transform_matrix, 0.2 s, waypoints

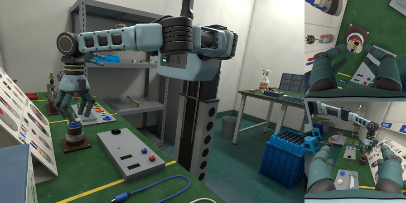R 449 -240 288, 2 100 -7, 98 -1 20, 112, tips 19 -66 131, 19 66 131, -19 66 131, -19 -66 131. L 579 75 115, 1 -1 -100, -93 -38 -1, 40, tips 18 28 131, 19 -28 131, -19 -28 131, -19 28 131. Base. Camera 680 662 323, -55 -79 -26, -83 55 6
right matrix: -0.200 0.980 0.024 0.449 0.071 -0.010 0.997 -0.240 0.977 0.201 -0.068 0.288; gripper: 0.112; thumb: 0.019 -0.066 0.131; index: 0.019 0.066 0.131; middle: -0.019 0.066 0.131; ring: -0.019 -0.066 0.131
left matrix: 0.377 -0.926 0.013 0.579 -0.926 -0.377 -0.008 0.075 0.012 -0.009 -1.000 0.115; gripper: 0.040; thumb: 0.018 0.028 0.131; index: 0.019 -0.028 0.131; middle: -0.019 -0.028 0.131; ring: -0.019 0.028 0.131
base: 0.000 0.000 0.000

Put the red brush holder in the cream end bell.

right matrix: -0.201 0.979 0.024 0.449 0.073 -0.010 0.997 -0.240 0.977 0.202 -0.070 0.288
left matrix: 0.306 -0.951 0.033 0.549 -0.948 -0.308 -0.087 0.115 0.092 -0.004 -0.996 0.119; thumb: 0.018 0.029 0.131; middle: -0.019 -0.028 0.130
